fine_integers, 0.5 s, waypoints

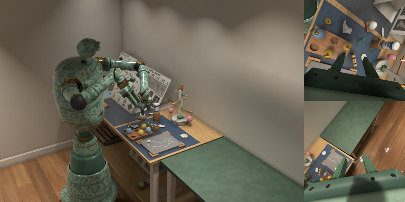R 486 -254 468, 61 -1 -80, -2 -100 -1, 46. L 424 193 174, -6 35 -93, 50 82 28, 53. Base. Camera 1007 -2051 1368, -21 88 -43, 97 23 0
48600,-25386,46840,29753,-317,10036,4570,42364,19294,17428,-7554,-28559,-4953,5307,0,0,0

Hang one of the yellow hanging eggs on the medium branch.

48603,-25394,46835,29758,-314,10041,4570,40728,13654,15408,-14886,-23934,-6247,5307,-1,1,0
